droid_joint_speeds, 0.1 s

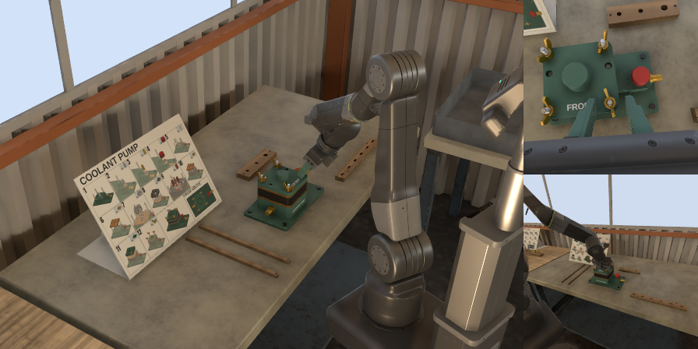R joints 15 21 102 28 33 -51, 510 -118 126, 49 14 -86, 27 -96 0, 40. Torso joints 444. Base. Camera -618 1030 1169, 63 -55 -55, -65 -76 1

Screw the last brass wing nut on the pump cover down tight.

[-0.19, 0.12, -0.23, -0.77, 0.51, 0.78, 0.64, 0.000, 0.000, 0.000, 0.00]
